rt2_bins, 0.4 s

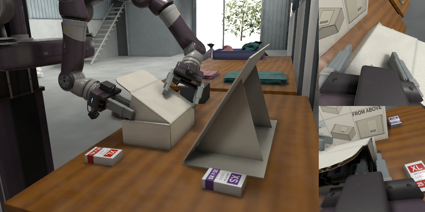R 445 -94 99, 92 -1 -38, -3 -100 -4, 24. L 545 47 115, 3 -82 -57, -82 -34 45, 94. Base. Camera 833 -777 330, -39 88 -27, 92 39 -4

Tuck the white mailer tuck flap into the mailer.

0 123 127 130 131 124 140 190 127 128 128 128 128 128 1 128 128 128
